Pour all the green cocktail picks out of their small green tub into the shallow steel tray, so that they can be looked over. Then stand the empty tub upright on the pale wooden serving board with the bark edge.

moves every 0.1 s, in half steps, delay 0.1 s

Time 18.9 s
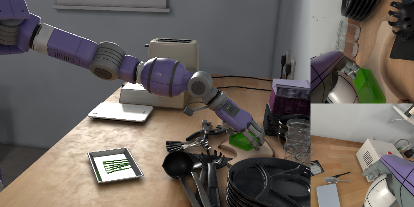C519 R419497422500600500554500416096t515488623i521606624m504606625r487607622e341484426 L567617506544582536438500578087t515504624i521402625m504402625r488405622e462562525

hold
hold
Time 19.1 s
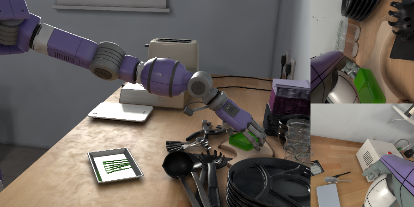C519 R419497422500600500554500416096t515488623i521606624m504606625r487607622e341484426 L567617506544582536438500578089t515505624i521401625m504401625r488401622e462562525

L498490498t500502500i500498500m500498500r500498500
L494478495r500497500
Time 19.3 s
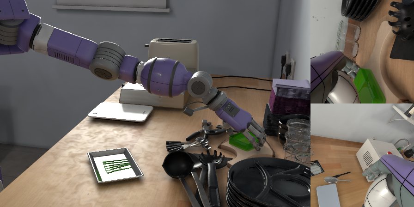C519 R419497422500600500554500416096t515488623i521606624m504606625r487607622e341484426 L567616506545582536438500578090t515506624i521400625m504401625r488400622e462562526

L487462491t500505499i500495500m500495500r500494500
L477450482t500502500i500498500m500498500r500498500
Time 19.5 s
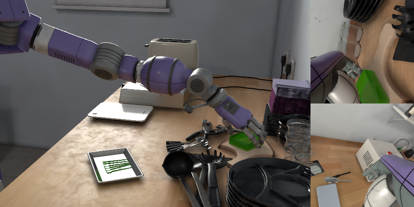C519 R419497422500600500554500416096t515488623i521606624m504606625r487607622e341484426 L566614506545582536438500578093t515507624i521399625m504399625r488399622e462563528

L464436473t501505499i500496499m500495500r500496500
L455432464
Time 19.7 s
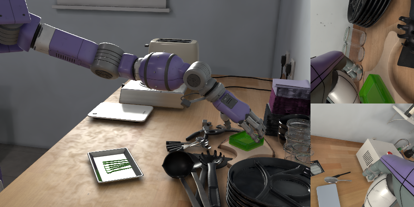C519 R419497422500600500554500416096t515488623i521606624m504606625r487607622e341484426 L562607502545582536438500578096t515510624i521396625m504396625r487396622e461564536

L451432460
L453440462t500501500
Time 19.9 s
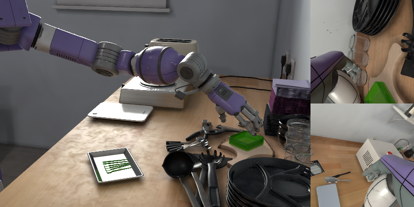C519 R419497422500600500554500416096t515488623i521606624m504606625r487607622e341484426 L559601499545582536438500578096t515512623i521394624m504394625r487394622e460563539

L462454471
L476470480
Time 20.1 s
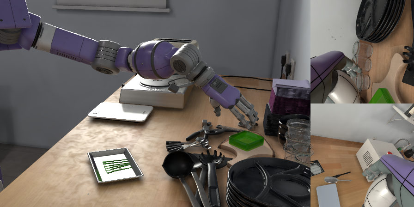C519 R419497422500600500554500416096t515488623i521606624m504606625r487607622e341484426 L553594495545582536438500578096t515513623i521394624m504394625r487393622e460562543

L489486491
hold
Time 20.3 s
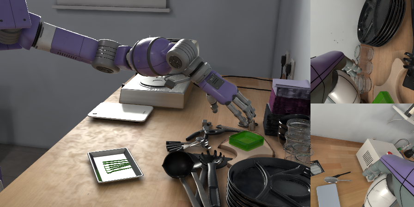C519 R419497422500600500554500416096t515488623i521606624m504606625r487607622e341484426 L552592494545582536437500578096t515512623i521394624m504394625r487393622e460562543

L500500500
hold
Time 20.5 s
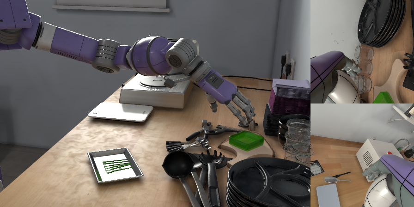C519 R419497422500600500554500416096t515488623i521606624m504606625r487607622e341484426 L552592494545582536437500578096t515512623i521394624m504394625r487393622e460562543

hold
hold
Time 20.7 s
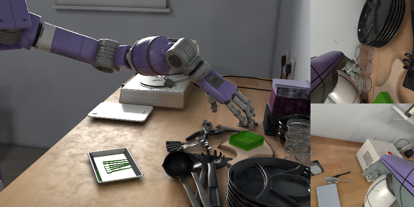C519 R419497422500600500554500416096t515488623i521606624m504606625r487607622e341484426 L551592494544582536437500578096t515512623i521394624m504394625r487393622e460562543

hold
hold
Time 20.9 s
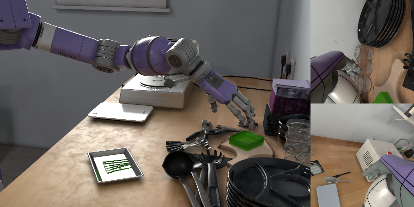C519 R419497422500600500554500416096t515488623i521606624m504606625r487607622e341484426 L551592494544582536438500578096t515512623i521394624m504394625r487393622e460562543

hold
hold
